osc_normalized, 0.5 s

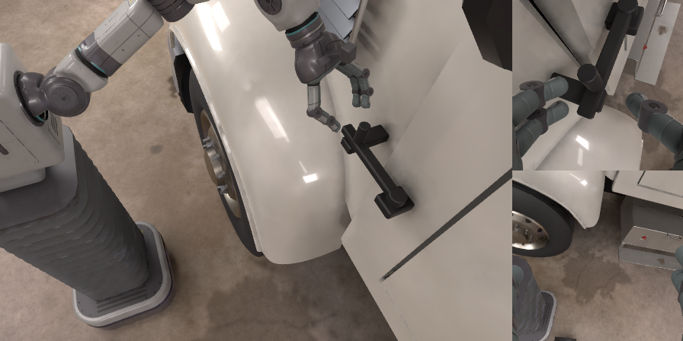R 330 -65 1663, 7 79 -61, 95 13 27, 126, tips 0 -75 146, 12 74 147, -12 74 147. L 402 775 1576, 51 38 -77, 36 -91 -22, 49, tips 0 34 146, 12 -33 146, -12 -33 146. Camera 737 471 2038, -50 20 -84, 35 94 1

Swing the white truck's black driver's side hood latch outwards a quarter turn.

[0.002, 0.002, 0.000, 0.000, 0.000, 0.000, -1.00, 0.000, 0.000, 0.000, 0.000, 0.000, 0.000, 0.000, 0.000, 0.000, 0.178, 0.101, -0.217, 0.000, 0.000, 0.000, 0.46, 0.000, -0.037, 0.001, 0.000, -0.001, 0.006, 0.000, 0.027, 0.001]
